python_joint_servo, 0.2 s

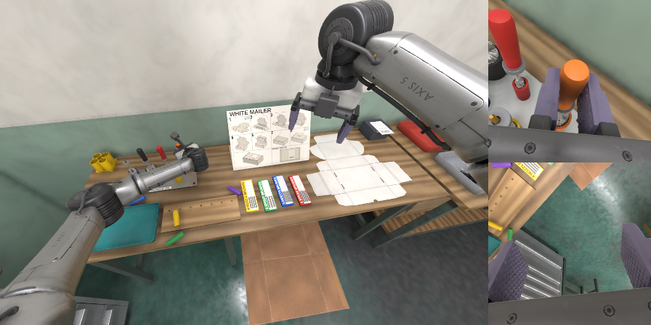R joints 110 5 -87 61 -75 103 -121, 582 19 491, 0 0 -100, 0 -100 0, 94. L joints 51 47 -63 77 -3 -90 -80, 621 532 165, 34 87 -36, 93 -36 0, 21. Torso joints 395. Camera 230 33 741, 59 27 -76, 42 -91 0
right.servo_j([1.913, 0.085, -1.513, 1.072, -1.307, 1.804, -2.114])
right.gripper.move(0.094)
left.servo_j([0.886, 0.825, -1.096, 1.337, -0.046, -1.577, -1.399])
left.gripper.move(0.021)
torso.move(0.395)

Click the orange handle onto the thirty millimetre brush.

left.servo_j([0.884, 0.823, -1.097, 1.332, -0.049, -1.573, -1.396])
left.gripper.move(0.011)
